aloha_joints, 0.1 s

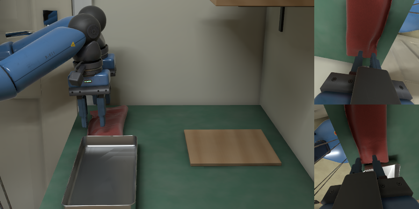R joints -47 14 99 -2 -110 -49, 386 99 51, 6 0 -100, 99 9 6, 33. L joints 5 -9 125 -8 -112 -93, 372 272 53, 6 14 -99, -99 -9 -7, 24. Torso joints 668. Base. Camera 631 -981 464, -8 94 -32, 100 8 0
[0.088, -0.159, 2.183, -0.145, -1.950, -1.620, 0.25, -0.818, 0.238, 1.720, -0.041, -1.916, -0.859, 0.35, 0.668, 0.000, 0.000, 0.000]

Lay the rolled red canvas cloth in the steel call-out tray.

[0.051, -0.129, 2.145, -0.256, -1.890, -1.620, 0.68, -0.777, 0.228, 1.735, -0.081, -1.873, -0.903, 0.77, 0.668, 0.000, 0.000, 0.000]
